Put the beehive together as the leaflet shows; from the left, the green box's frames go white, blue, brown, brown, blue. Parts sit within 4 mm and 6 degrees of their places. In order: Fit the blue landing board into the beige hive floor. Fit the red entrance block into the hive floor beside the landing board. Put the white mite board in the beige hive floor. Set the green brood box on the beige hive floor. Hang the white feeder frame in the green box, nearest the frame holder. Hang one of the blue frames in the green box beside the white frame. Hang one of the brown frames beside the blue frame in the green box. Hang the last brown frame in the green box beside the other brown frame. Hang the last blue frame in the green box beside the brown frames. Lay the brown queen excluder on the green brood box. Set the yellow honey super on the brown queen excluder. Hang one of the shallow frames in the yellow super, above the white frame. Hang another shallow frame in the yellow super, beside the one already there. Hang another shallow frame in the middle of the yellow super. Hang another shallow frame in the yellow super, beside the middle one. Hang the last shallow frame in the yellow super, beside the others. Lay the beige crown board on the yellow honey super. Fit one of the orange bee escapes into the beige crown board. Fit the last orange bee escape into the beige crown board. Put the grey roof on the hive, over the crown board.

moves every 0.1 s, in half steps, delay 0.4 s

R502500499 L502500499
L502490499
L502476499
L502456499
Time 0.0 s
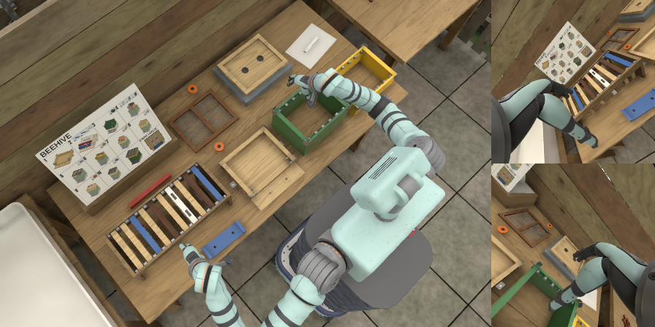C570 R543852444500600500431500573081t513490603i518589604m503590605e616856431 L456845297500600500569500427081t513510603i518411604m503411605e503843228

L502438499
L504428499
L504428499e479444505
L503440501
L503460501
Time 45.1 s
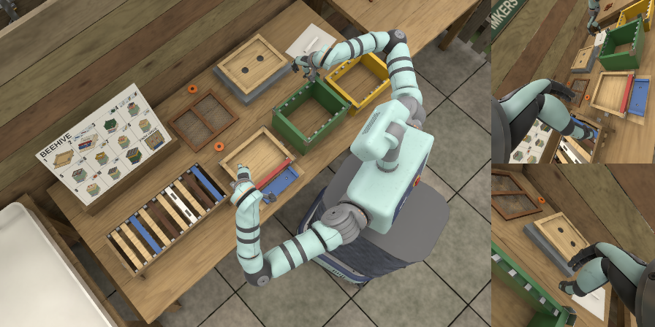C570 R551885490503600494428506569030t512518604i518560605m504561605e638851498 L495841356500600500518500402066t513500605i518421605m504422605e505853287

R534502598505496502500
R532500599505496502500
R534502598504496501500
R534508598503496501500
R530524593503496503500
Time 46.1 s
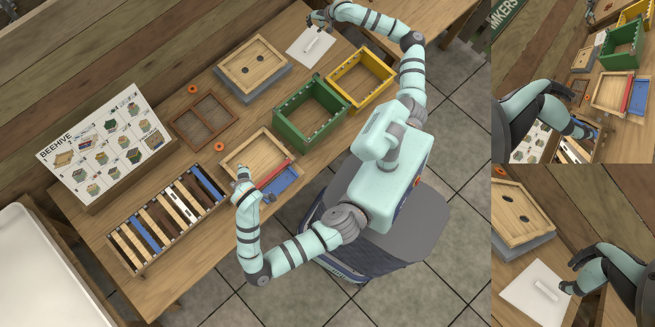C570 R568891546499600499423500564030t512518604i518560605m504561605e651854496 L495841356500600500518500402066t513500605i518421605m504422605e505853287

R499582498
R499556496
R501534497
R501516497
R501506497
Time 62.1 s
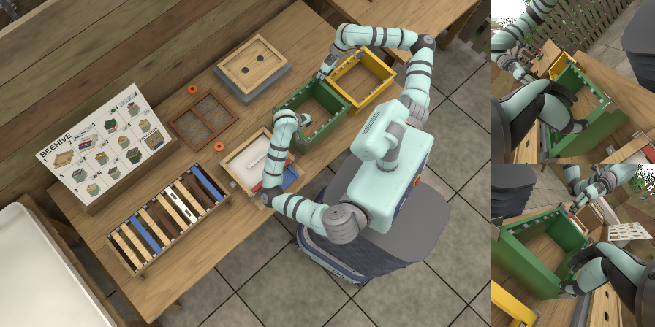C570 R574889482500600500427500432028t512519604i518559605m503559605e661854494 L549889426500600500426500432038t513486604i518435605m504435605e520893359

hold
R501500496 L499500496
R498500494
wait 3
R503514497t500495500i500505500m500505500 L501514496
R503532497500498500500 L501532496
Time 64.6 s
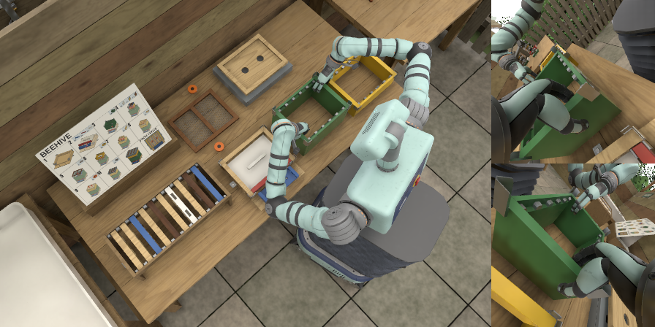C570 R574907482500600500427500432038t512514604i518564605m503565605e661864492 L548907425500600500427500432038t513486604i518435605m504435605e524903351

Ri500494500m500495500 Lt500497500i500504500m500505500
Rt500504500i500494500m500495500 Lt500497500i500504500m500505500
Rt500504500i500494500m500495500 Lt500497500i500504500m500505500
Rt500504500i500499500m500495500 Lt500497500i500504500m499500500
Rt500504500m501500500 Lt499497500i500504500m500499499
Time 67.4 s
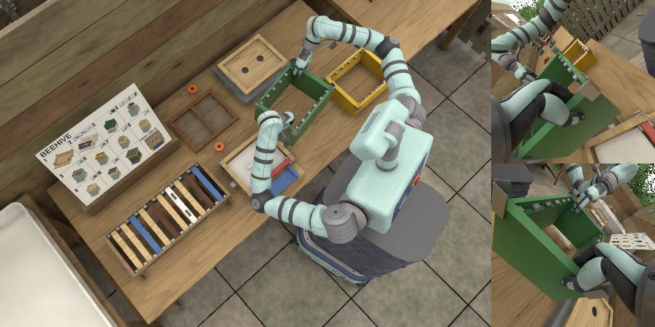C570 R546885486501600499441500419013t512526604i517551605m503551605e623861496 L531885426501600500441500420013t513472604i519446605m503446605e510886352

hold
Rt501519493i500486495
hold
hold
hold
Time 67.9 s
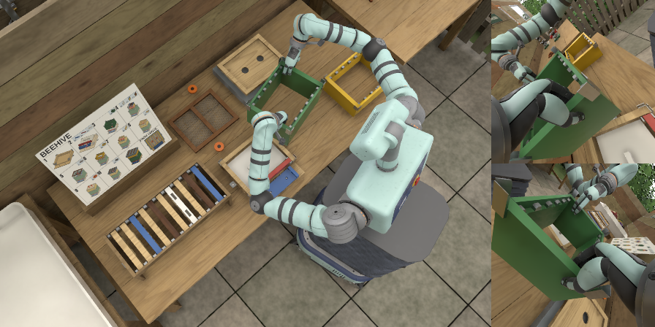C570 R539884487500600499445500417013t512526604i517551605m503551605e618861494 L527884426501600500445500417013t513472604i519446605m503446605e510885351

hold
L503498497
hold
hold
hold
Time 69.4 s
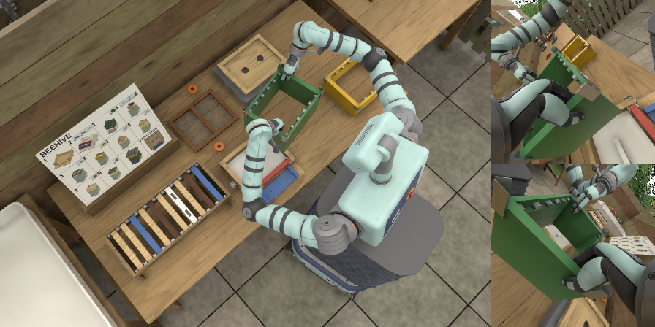C570 R537884475500600499440500420013t512526604i517551606m503551605e616861476 L521885415501600500440500420013t513472604i519446605m503446605e498886340

B497564472
B498561473
B498557476
B498550478
B498543481
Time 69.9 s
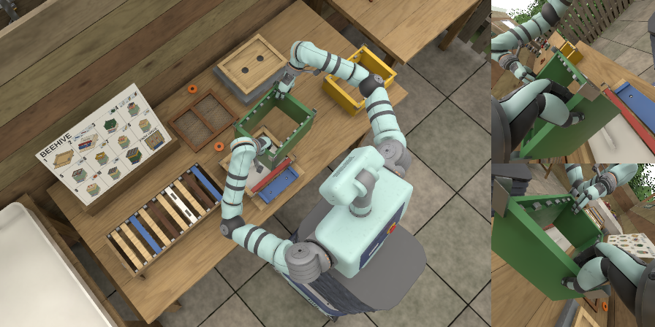C570 R531884454500600500432500427013t512526604i517551606m503551605e609861446 L509885396501600500432500427013t513472604i519446605m503446605e477886324

B498534485
L504498501 B498524490
B499514494
hold
hold
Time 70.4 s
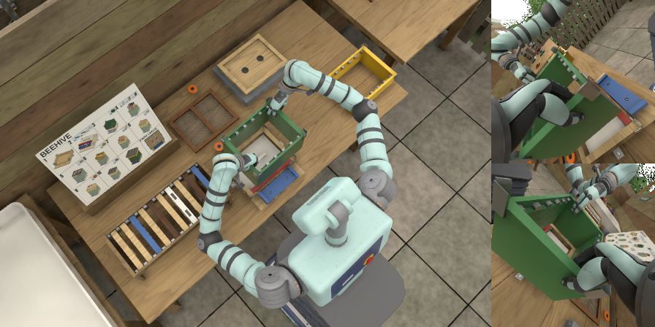C570 R524884439500600500426500433013t512526604i517551606m503552605e603861428 L497885383501600500426500433013t513472604i519446605m503446605e463886315

R496500493 L497498492 B500500500
R483502482499498503500 L487498481499498503500
R483508482 L487506481
R493514492 L495514491
R501510497 L501510497
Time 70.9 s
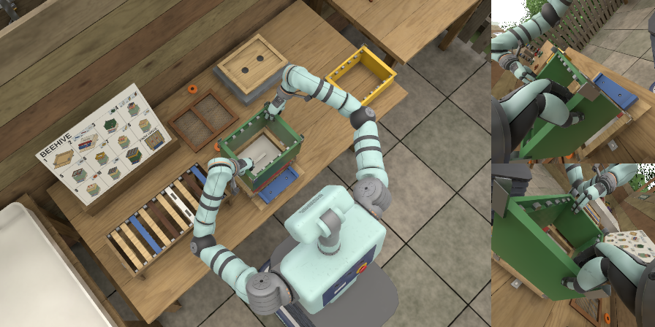C570 R523885436500600499424499434013t512526604i517551606m503551605e600861422 L495885380500600500424500434013t513472604i519446605m503446605e458886312

R503504497 L501504497
hold
Lt501482493m501507497
hold
hold
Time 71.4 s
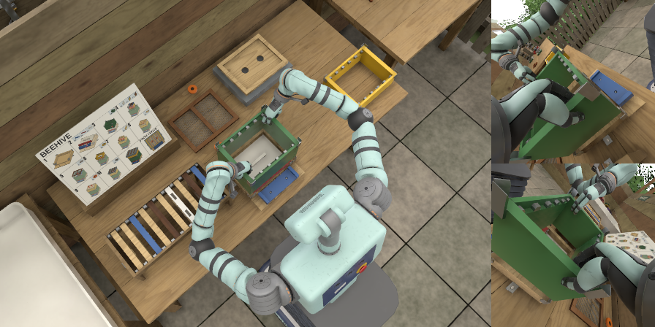C570 R520888433499600499425498434013t512526604i517551606m503551605e599863422 L493887378500600499425499434013t513472604i519446605m503446605e457887309

R500506500 L501508497
R499516498503498501500 L501518497
R499520498 L501520497503498501500
R501518497 L501520497
R501516497 L501516497e514518497
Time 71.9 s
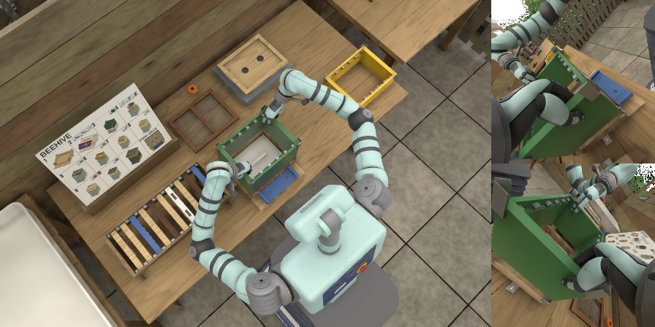C570 R520888433499600499425498434013t512526604i517551606m503552605e599864422 L493888378500600499425499434013t513472604i519446605m504446605e457888309

R501514497 L501514497
R501506497 L501508497
R501500497 L501504497
hold
hold
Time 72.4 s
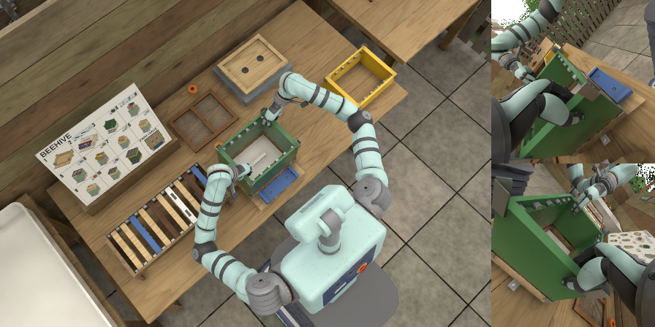C570 R520894434498600500426499433013t512526604i517551606m503552605e600867421 L493894378499600500426499433013t513472604i519447605m504446605e460893307

R501500496t501514495i500489496m500495497 L501500496t501486495i499509497m500505498
Rt500505499i500496499m500498499 Lt500495498i499503499m500502499
Rt500499500i500501500m500501500 Lt500501500i500499500m500499500
Rt500499500i500502500m500502500 Lt500501500i500499500m500499500
Rt500499500i500502500m500502500 Lt500502500i501498500m500498500
Rt500498500i500502500m500503500 Lt500502500i500498500m500498500
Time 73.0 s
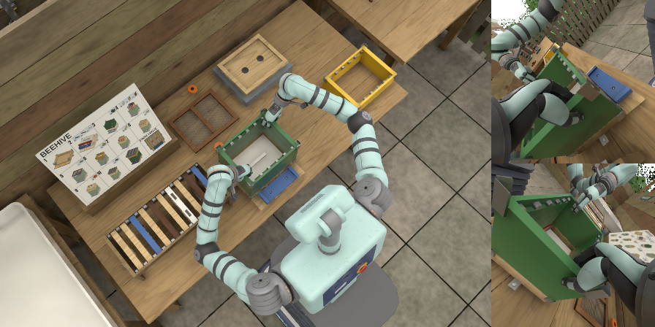C570 R520895433498600500426499433014t512525604i518551606m503552605e600868421 L493895378499600500426499433014t513472604i518446605m504445605e461894307

Rt500495500i500507500m500506501 Lt500507500i500495500m500495500
Rt501491500i500510499m500509500 Lt500509500i500493500m500493500
Rt501494500 Lt500508500i499495500m500495500
hold
Ri500501500
hold
R502496499 L502498499
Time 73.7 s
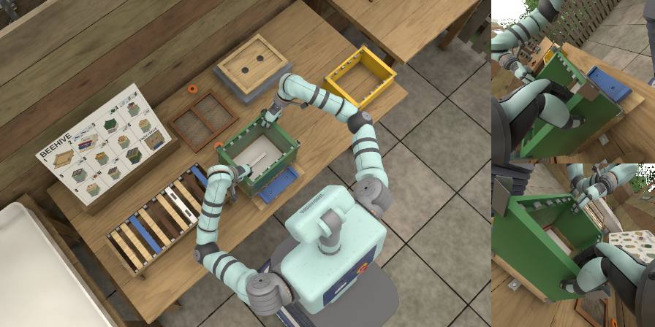C570 R520895433498600500426499433030t512517604i518560605m503560605e600868421 L493895378499600500426499433029t512481604i519439606m504439605e461894307

R502482499 L502482499
R499464498 L499464498
R499442496 L499442498
R501424497 L501424497e476442523
R501418497 L501418497e477436525
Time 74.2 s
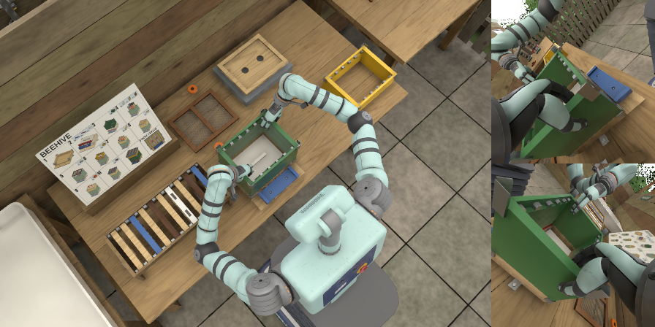C570 R520894434498600500426499433035t513516604i518562605m503563605e600867421 L493893378499600500426499433034t512484604i518438605m504437605e460893308

R501422497 L501422497e480436522
R501440497 L501440497e488450515
R501462497 L499462498e493468509
R499480498 L499480498e498484505
R499490498 L501492497
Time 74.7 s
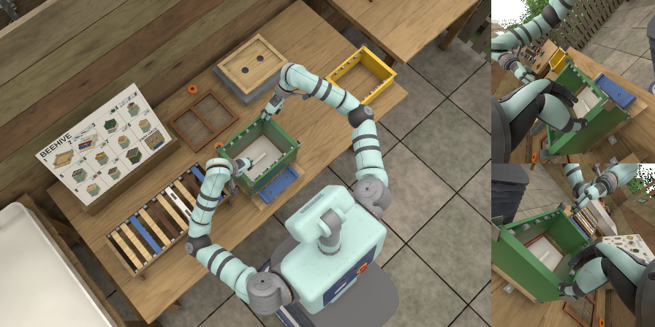C570 R520874433498600500426499433035t513516604i518562605m503563605e597855423 L493874378499600500426499433034t512484604i518438605m504437605e453877313

L501496497
hold
hold
hold
B503503501
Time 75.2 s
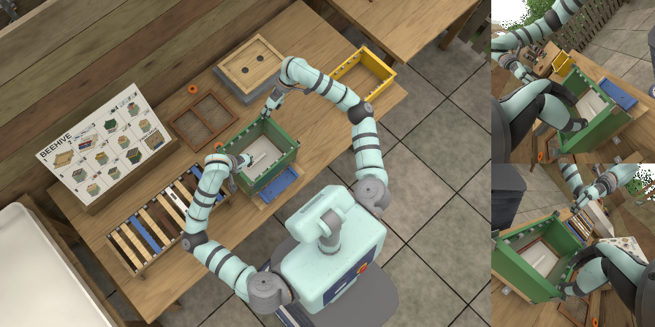C570 R520868433498600500426499433035t513516604i518562605m503563605e597852423 L493868378499600500426499433034t512484604i518438605m504437605e452872314

B511511503
B520519506
B523522507
B517516505
hold
hold
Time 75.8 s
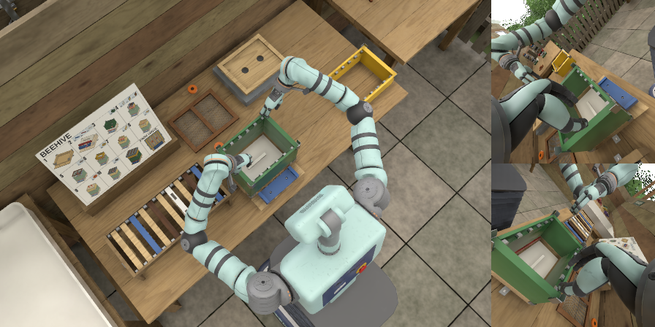C570 R516868433498600500426498433035t513516604i518562605m503563605e589852424 L489867377498600500426499433034t512484604i518438605m504437605e446872314

hold
hold
hold
hold
hold
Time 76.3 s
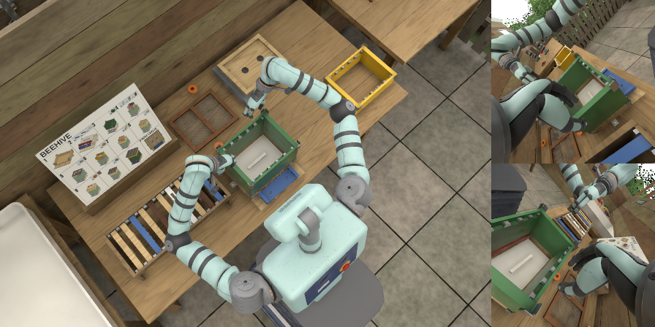C570 R506868433498600500427499432035t513516604i518562605m503563605e582852425 L480867377499600500427499432034t512484604i518438605m504437605e440872313

hold
hold
hold
hold
L503500501500496500500
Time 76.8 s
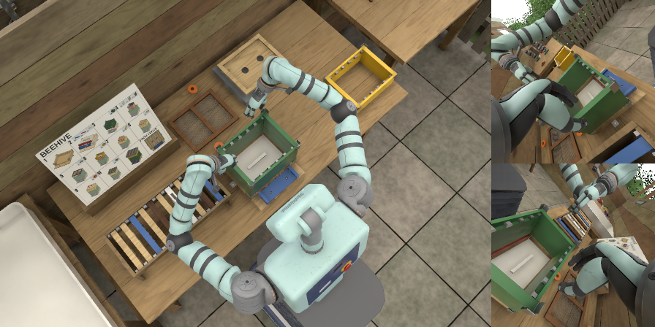C570 R505868433498600500427499432035t513516604i518562605m503563605e582852425 L479868377499600500427499432034t512484604i518438605m504437605e440872313

L503500509500488500500e496492499
L500502519502480499500e490484497
L497502528504472499500e490478495
L495500540506464500500e487470494
L488500551513456500500e485466493
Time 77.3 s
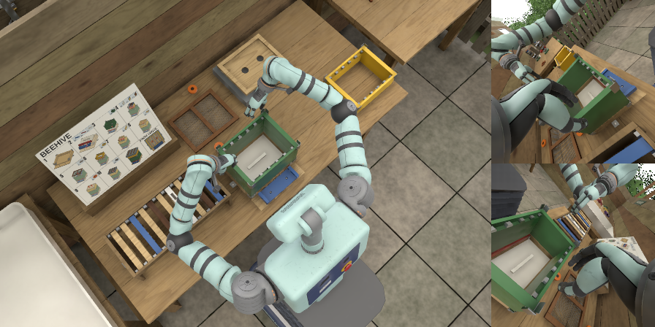C570 R505868433498600500427499432035t513516604i518562605m503563605e582852425 L479868378499600500429499430034t512484604i518438605m504437605e439871313

L480500560521454499500e481462488
L468494568531454498500e480456484
L459486571540456501500e481452481
L452476569547462503500e481448477
L448466563554474505500e480446473
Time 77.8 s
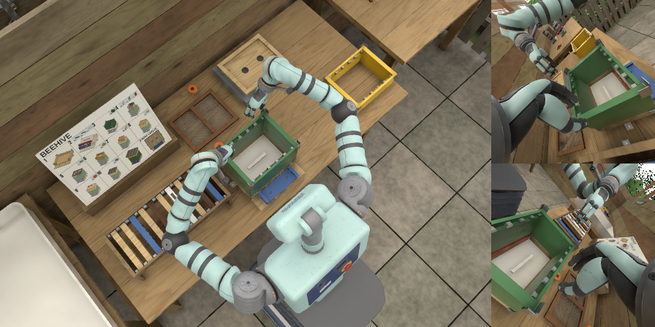C570 R505868433498600500427499432035t513516604i518562605m503563605e582852425 L477868390499600506455505411034t512484604i518438605m504437605e435862311

L448460552558488508500e481444469
L453458535555504511500e483444463
L463462515548518515500e486444458
L474478492537530517500e487446456
L481500470520540516500e489452457
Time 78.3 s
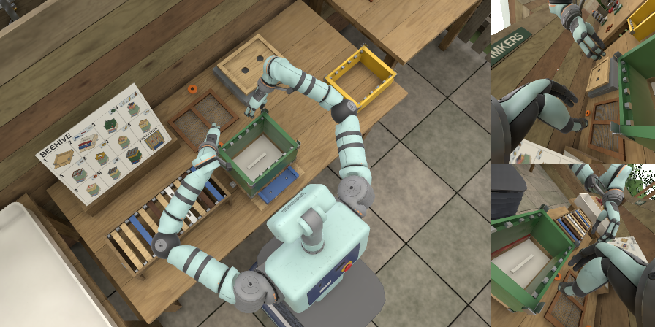C570 R505868433498600500427499432035t513516604i518562605m503563605e582852425 L464862410489589545486543411034t512484604i518438605m504437605e430847305

L482524449504546518500e491452450
L478544429489546517500e496454451
L473562410474544515500e498458450
L466574395460538514500e501458453
L457574388453530510500e502466457
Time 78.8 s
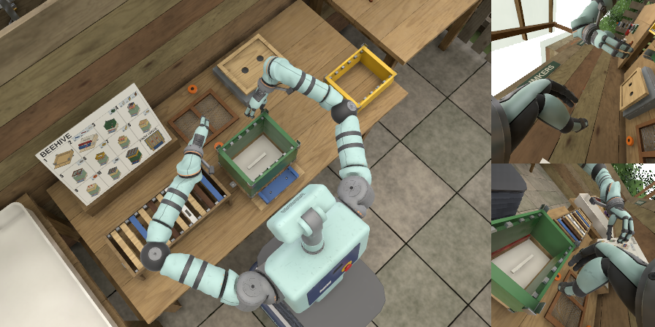C570 R505868433498600500427499432035t513516604i518562605m503563605e582852425 L455856410494568573458565436034t512484604i518438605m504437605e427832292

L453570383448522507500e503472461
L454562385447516506500e503478467
L457550392451510504500e505480471
L464538407457504504500e505482479
L472528425465502504500e503490484
